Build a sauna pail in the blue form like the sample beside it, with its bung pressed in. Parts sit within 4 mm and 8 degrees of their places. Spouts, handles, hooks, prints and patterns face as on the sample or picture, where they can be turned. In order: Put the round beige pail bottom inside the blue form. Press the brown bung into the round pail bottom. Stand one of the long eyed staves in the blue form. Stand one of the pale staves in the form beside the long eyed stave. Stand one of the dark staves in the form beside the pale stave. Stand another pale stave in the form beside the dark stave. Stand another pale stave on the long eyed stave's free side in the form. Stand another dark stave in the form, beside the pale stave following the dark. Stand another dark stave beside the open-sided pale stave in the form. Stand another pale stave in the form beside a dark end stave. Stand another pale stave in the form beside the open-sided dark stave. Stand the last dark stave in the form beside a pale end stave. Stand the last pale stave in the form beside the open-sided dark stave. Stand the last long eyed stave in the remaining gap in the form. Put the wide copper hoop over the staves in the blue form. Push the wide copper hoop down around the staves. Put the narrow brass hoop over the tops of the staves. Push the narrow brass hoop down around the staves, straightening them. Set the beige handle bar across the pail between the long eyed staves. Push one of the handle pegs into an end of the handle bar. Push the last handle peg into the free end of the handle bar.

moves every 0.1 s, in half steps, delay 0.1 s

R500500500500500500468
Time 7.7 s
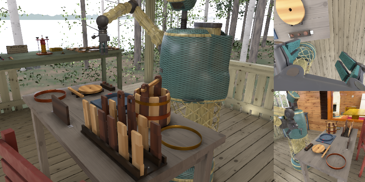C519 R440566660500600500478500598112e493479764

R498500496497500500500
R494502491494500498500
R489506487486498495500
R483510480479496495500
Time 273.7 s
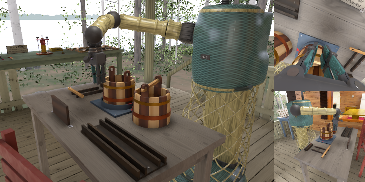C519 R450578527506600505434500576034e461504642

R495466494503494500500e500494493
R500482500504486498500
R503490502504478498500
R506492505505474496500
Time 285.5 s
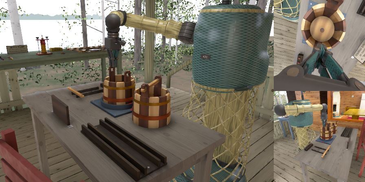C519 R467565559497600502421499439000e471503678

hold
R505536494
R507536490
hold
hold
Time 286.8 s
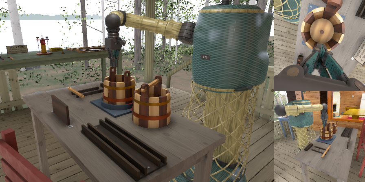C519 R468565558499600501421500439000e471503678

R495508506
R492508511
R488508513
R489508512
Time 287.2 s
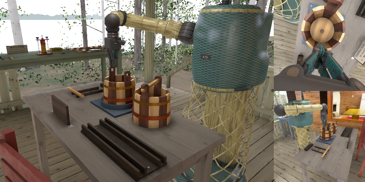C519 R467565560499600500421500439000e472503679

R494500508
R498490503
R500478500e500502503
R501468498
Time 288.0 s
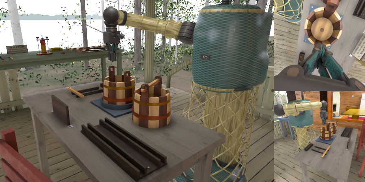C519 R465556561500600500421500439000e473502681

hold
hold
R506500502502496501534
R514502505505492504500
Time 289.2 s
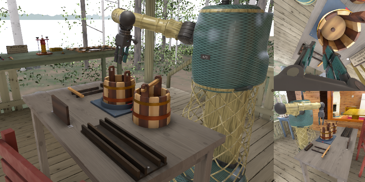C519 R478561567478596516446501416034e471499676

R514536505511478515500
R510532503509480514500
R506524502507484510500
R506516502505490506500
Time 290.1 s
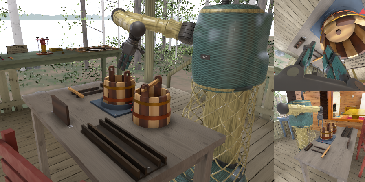C519 R481569568464591519461503408034e469499672

R501524498
R502536497e492518497
R504540498
R502534497
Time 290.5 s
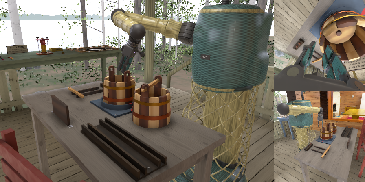C519 R481575568464591519461503408034e468502670

R502522497
R502510497
hold
R502500501
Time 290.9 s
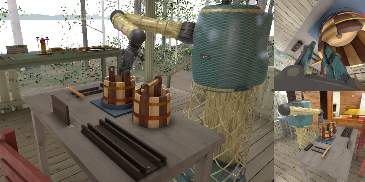C519 R481580567464591519461503408034e468503669

hold
R500500500500500500474
hold
hold
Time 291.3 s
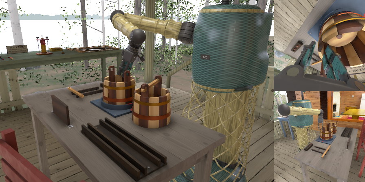C519 R481580567464591519461503408026e468503670

hold
hold
R503498500
R503498500500500500496
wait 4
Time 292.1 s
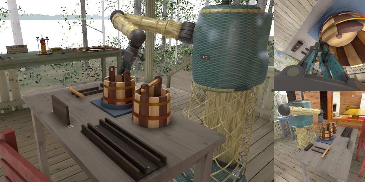C519 R481580568464591518461503408011e468503670

R500498500500496500500
R497498500500494500500
R497498500500494500500
R496498499500494500500
hold
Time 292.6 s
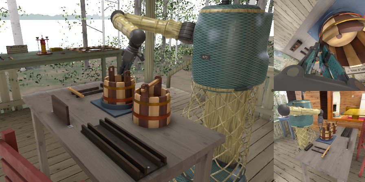C519 R481580568463592517464503407011e468503671

hold
hold
R500498500499500502512
hold
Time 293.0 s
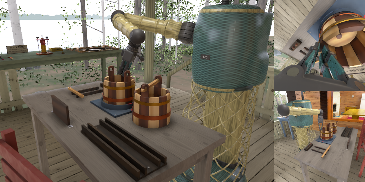C519 R480579568463592516465503406014e468503671

hold
hold
R501496498
R503486500
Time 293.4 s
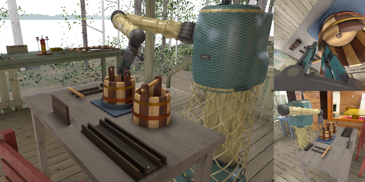C519 R480579568463591516465502406024e468503672

R503472500
R502462501
R500462500e505492504
R500468500e503496502
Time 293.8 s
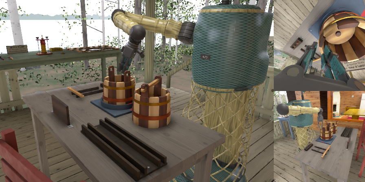C519 R480572568463591516465502406024e469501673

R501480498
R501490498
hold
hold
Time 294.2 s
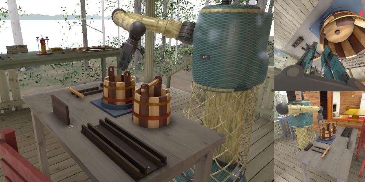C519 R480569568463591516465502406024e470500673

hold
R495500486500500500510
R488500466
R478500442499500502500
R472498423496502502500e481482427
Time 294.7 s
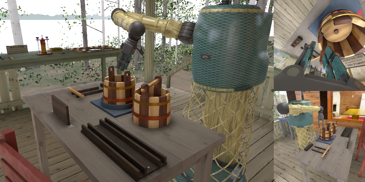C519 R479569565463591516465502406034e469499670

R467498406496502502500e478486415
R464498397496502502500e479486406
R465500403496500502500e485488412
R468498415496500502500e489492427
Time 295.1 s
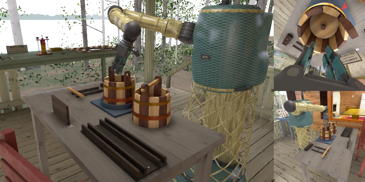C519 R472569546462591515464500407034e464495652

R477498436496500502500e493494445
R485498457496500502500e496496465
R493498480
R498498493
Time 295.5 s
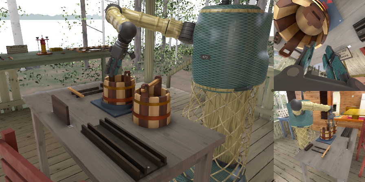C519 R466569531461591513463498407034e462493638

hold
hold
R503512500
R503524500
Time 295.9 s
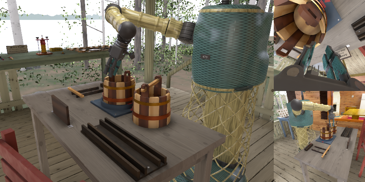C519 R466569530461591513463497407034e462494638

R501536498
R502540497e495518489
R502534497e495520494
R501524498
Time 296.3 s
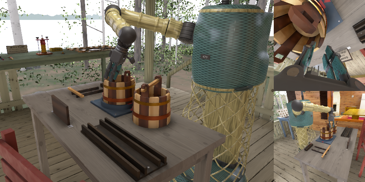C519 R466577530461591513463497407034e461497636

hold
R502504501
hold
hold
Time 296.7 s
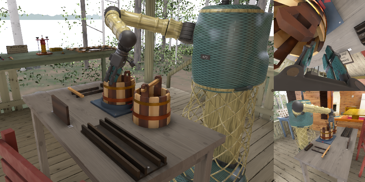C519 R466580530461591513463497407034e461498636

R501498498500500500474
hold
hold
hold
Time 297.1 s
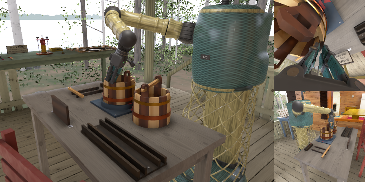C519 R466579530461591513463497407011e461498636

hold
R502500501500500500496
hold
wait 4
R498500499501502498500
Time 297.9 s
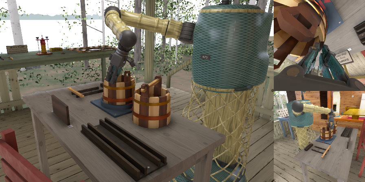C519 R466579530461591512463497407011e461498637

R497500500
R497500500
R496502502500502500500
hold
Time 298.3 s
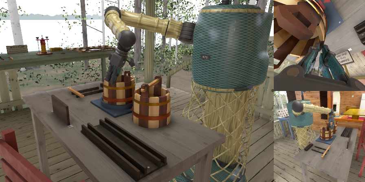C519 R466579530462592512462497407011e461498637

hold
hold
R500500500500500500500
hold
hold
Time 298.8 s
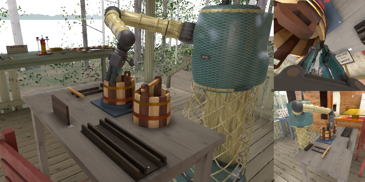C519 R465579530462592512462497408011e461498637

hold
R501500498500500500512
hold
hold
hold
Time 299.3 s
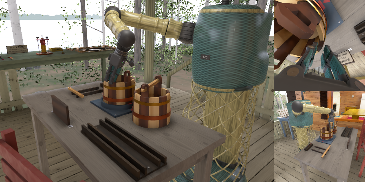C519 R465579530463592512462497408024e461498637

R500496500
R500488500502500501500
R500476500
R500464500
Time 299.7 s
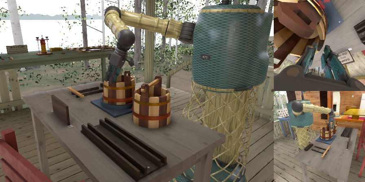C519 R465578530462592513462497408024e461497637

R500458500e505486504
R500464500
R500478500
R501490498
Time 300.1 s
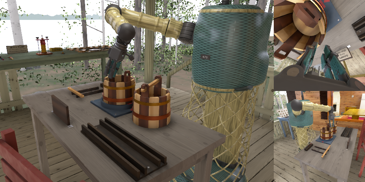C519 R465570531462592513462497408024e462494639

hold
hold
hold
R501510498500498500500
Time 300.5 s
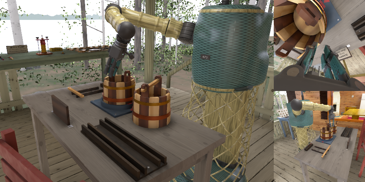C519 R465570530462592513462497408024e462493638

R503524500
R503536500500496500500
R504542498502494501500e494522495
R504536498
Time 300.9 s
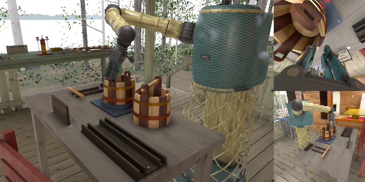C519 R465575530462592512464497407024e462495638

R503524500500498500500
R503512500
hold
hold
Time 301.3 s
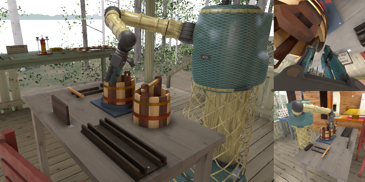C519 R466580530461591512466498406024e461498637

hold
R500498500500500500476
hold
hold
hold
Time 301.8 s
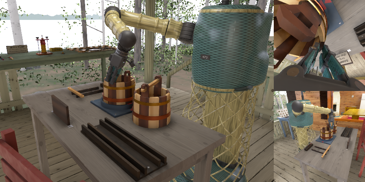C519 R466580530461591512466497406012e461498637

hold
R500496500
hold
R497496500500504500500
R497498500500506500500
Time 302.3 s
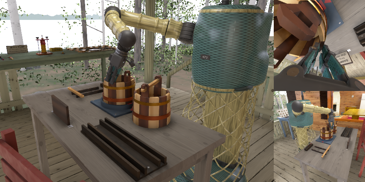C519 R466580530462592512465497407011e461498637

R499500502
R500502500
hold
hold
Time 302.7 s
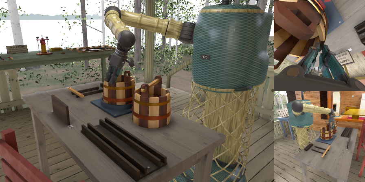C519 R465580530462592512463497407011e461498637

R500500500500500500512
hold
hold
hold
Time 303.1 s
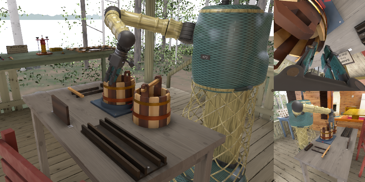C519 R465580530462592512463497407023e461498637

R503498500
R503490500
R501480498
R501470498e502492504
R501464498e503490502
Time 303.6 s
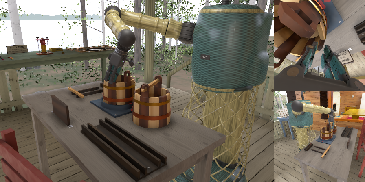C519 R465577530462592512463497407023e462496638

R502468501e504488505
R502476501e503490502
R500488500
hold
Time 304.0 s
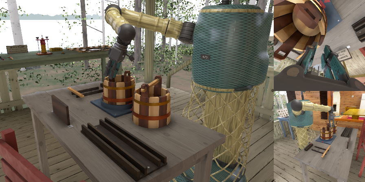C519 R465571530462592512463497407023e462494639

hold
hold
R496498502500498497476
R488500506498494493500
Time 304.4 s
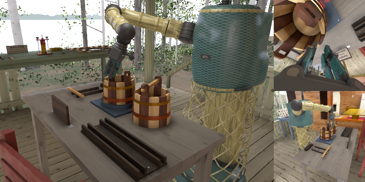C519 R465571531462592512464497407023e462494639

R478500514497488488500
R470502520495482484500
R461502523495478479500
R457502525495476476500e506532564
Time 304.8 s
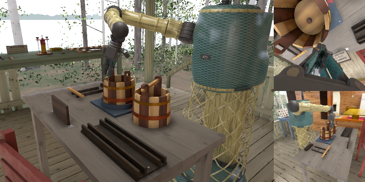C519 R460572534470595506473498404000e463496646

R457502525496476475500
R457504528497476473500
R456502527497476473500
R457502525499476474500
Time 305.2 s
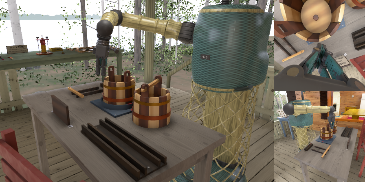C519 R450572539489599500490499400000e464502658

R462502522501478478500
R469502519501480481500
R481506513502486487500
R491512509501492491500e497516498
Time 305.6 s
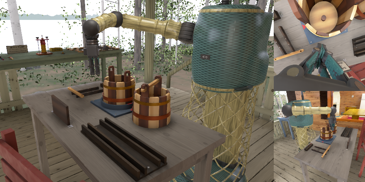C519 R442573545506600500506499400000e465505662

R508528503501496496500
R518542503
R519540501
R517530500
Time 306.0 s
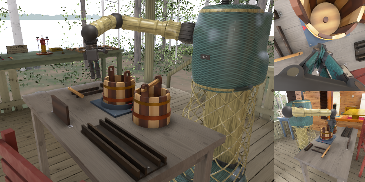C519 R444580545508600500508500400000e464508662

R510518500
hold
hold
hold
R507504500
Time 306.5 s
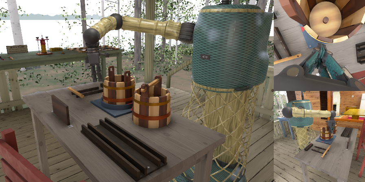C519 R445583545508600500508500400000e464509662

R513510499
R510514500
R503512500
R500512500
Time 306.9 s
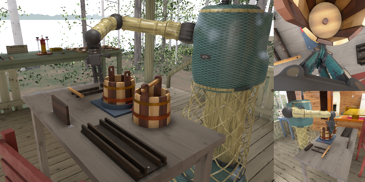C519 R447585545508600500508500400000e464509662

R500514500
R500518500
R500522500502500501500e498512499
R500524500
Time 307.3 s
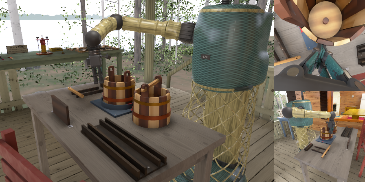C519 R447586545508600500508499400000e464510662

hold
hold
R500516500
R500508500
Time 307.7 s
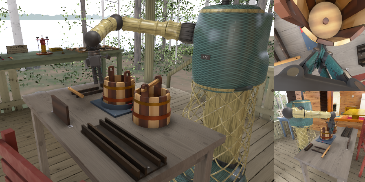C519 R447586545509600501508500400000e464510662

R499500502
R497494500
R490484500
R484476498
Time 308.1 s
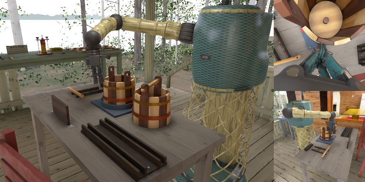C519 R446585546508600501508500400000e464509662

R490482497
hold
hold
hold
R487494501500500500540
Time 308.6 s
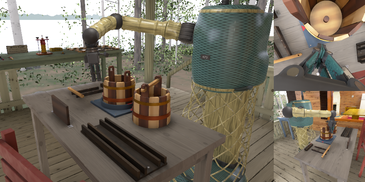C519 R444583545508600501508500400000e464508662

R473490503
R463494513500504500500e501506506
R459500522500508500500e502512514
R452512542499518502500
